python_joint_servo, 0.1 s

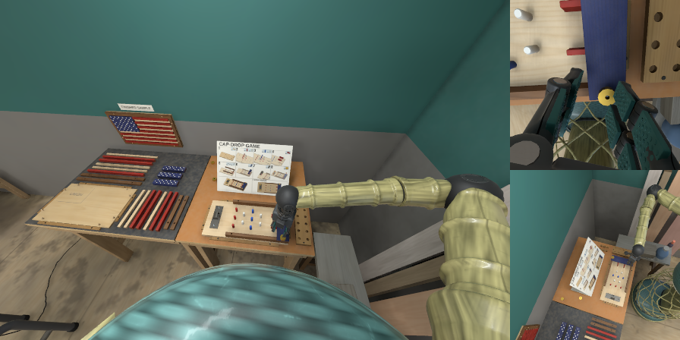R joints 81 38 74 131 -110 -79 113, 480 -45 967, 0 0 -100, -29 -96 0, 39. Torso joints 835. Base. Camera 130 12 1684, 69 11 -72, 16 -99 0
arm.servo_j([1.407, 0.667, 1.297, 2.287, -1.921, -1.375, 1.970])
arm.gripper.move(0.039)
torso.move(0.835)
base.move(0.000, 0.000, 0.000)

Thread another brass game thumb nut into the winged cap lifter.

arm.servo_j([1.453, 0.635, 1.271, 2.259, -1.884, -1.347, 1.604])
